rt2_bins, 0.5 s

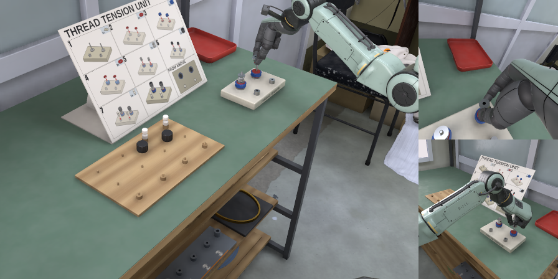R 678 -86 96, 22 21 -95, 69 -72 0, 6, tips 20 39 149, 21 74 150, 8 53 79, -13 51 70. Camera 4 1029 721, 48 -64 -59, -77 -63 6

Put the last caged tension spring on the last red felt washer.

0 125 125 128 166 88 125 255 128 129 128 128 126 127 128 128 127 128 128 127
